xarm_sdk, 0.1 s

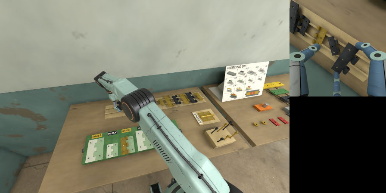R 590 259 930, 0 -31 -95, 1 95 -31, 106, tips 0 -59 148, 55 27 147, -56 28 147. Base. Head -12 46. Camera 51 194 1538, 68 -14 -72, -20 -98 0
arm.set_servo_cartesian([589.5, 258.7, 929.7, -161.7, 0.0, 179.7])
arm.set_gripper_position(633)
arm.move_thumb(0.0, -58.8, 148.0)
arm.move_index(54.8, 26.8, 147.2)
arm.move_middle(-56.3, 28.0, 147.1)
base.move(0.0, 0.0, 0.0)
head.move(-11.5, 45.9)

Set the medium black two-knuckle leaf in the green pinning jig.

arm.set_servo_cartesian([571.5, 238.5, 930.8, -161.8, 0.0, 179.7])
arm.set_gripper_position(544)
arm.move_thumb(0.0, -59.3, 148.1)
arm.move_index(41.5, 23.8, 147.7)
arm.move_middle(-43.1, 25.0, 147.9)
base.move(-0.2, 0.0, 0.0)
head.move(-11.5, 45.8)
